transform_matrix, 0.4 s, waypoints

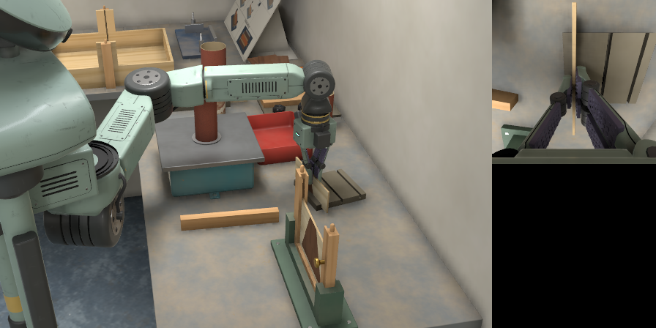R 796 125 58, 0 0 -100, 99 -16 0, 3. Base. Camera -6 -917 889, 44 73 -52, 86 -51 0
matrix: 0.157 0.988 -0.003 0.796 0.988 -0.157 -0.003 0.125 -0.003 -0.002 -1.000 0.058; gripper: 0.003
base: 0.000 0.000 0.000

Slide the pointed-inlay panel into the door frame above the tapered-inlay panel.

matrix: 0.194 0.981 -0.006 0.784 0.981 -0.194 0.000 0.108 -0.001 -0.006 -1.000 0.184; gripper: 0.000
